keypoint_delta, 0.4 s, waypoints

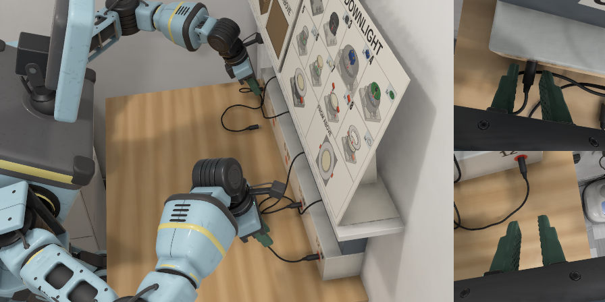R 46 924 701, 42 91 6, 16 0 -99, 22. L 50 1020 1310, 42 91 6, 16 0 -99, 25. Camera 1067, -2 70 72, 100 3 0

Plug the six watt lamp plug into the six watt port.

R500500500 L494488500501500503503500494
